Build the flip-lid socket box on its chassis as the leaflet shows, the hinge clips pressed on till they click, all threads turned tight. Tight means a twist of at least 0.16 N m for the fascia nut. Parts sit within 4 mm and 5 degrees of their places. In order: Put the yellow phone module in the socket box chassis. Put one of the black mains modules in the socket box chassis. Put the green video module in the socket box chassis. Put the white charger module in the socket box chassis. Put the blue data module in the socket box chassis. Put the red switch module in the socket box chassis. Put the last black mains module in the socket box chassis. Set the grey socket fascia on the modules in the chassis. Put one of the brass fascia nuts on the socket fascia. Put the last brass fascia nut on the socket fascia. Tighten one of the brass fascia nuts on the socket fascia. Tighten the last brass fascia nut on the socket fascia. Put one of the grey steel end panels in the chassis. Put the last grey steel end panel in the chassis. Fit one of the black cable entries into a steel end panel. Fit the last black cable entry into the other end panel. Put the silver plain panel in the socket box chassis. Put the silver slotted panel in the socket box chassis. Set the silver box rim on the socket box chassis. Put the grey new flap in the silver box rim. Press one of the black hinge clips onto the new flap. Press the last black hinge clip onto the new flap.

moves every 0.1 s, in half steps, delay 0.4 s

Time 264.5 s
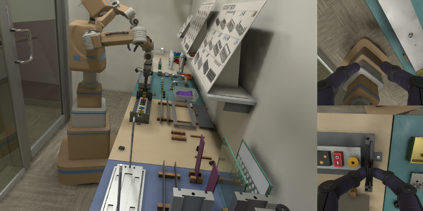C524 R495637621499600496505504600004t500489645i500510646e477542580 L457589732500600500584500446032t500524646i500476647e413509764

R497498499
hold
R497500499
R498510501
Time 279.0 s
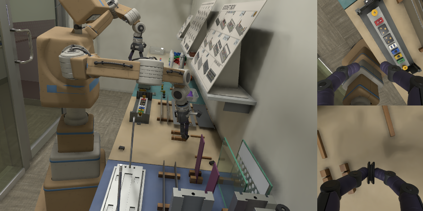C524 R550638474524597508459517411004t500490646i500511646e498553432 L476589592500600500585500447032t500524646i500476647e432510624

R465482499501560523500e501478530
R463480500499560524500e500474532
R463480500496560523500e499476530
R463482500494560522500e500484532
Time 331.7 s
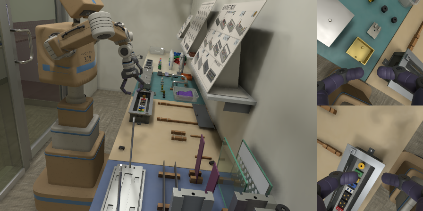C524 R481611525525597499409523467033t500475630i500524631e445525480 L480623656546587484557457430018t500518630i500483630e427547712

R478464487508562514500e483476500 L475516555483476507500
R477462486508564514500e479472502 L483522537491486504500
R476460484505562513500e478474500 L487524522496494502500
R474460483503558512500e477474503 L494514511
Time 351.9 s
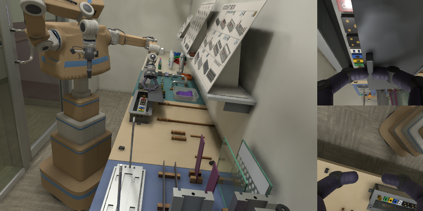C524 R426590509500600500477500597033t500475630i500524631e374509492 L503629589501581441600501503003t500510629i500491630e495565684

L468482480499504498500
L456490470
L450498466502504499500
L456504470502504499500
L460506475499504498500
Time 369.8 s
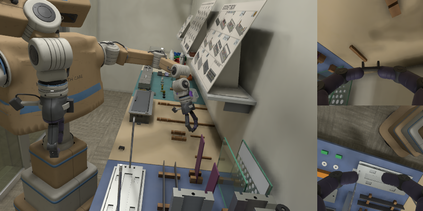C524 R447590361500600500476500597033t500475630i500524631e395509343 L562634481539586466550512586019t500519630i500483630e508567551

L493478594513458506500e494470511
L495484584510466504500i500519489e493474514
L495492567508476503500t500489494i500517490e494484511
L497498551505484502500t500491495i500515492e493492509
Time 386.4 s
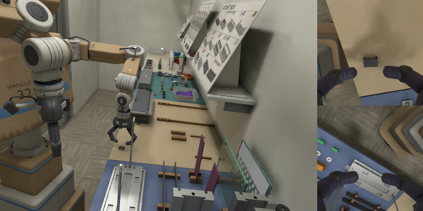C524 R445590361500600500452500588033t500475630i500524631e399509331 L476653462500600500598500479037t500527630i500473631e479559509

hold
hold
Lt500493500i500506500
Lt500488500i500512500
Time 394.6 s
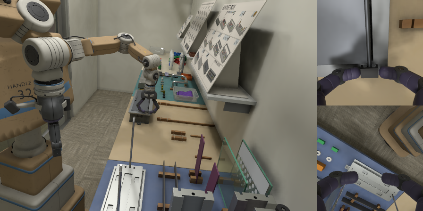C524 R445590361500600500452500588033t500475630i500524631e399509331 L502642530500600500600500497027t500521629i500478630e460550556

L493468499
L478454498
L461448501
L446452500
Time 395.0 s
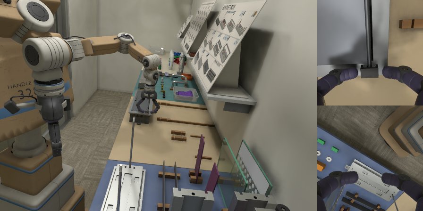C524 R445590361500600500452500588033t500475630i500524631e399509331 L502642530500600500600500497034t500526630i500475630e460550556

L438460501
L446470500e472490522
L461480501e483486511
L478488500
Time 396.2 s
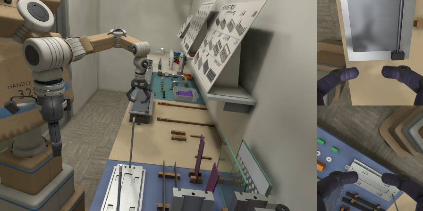C524 R445590361500600500452500588033t500475630i500524631e400509331 L487628531500600500600500497032t500525630i500476630e449546565

hold
hold
hold
hold
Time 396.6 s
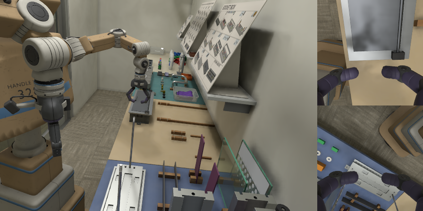C524 R445590361500600500452500588033t500475630i500524631e399509331 L487628531500600500600500497032t500525630i500476630e449546565

hold
hold
hold
hold
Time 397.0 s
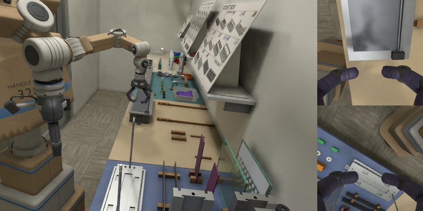C524 R445590361500600500452500588033t500475630i500524631e399509331 L487628531500600500600500497032t500525630i500476630e449546565

done
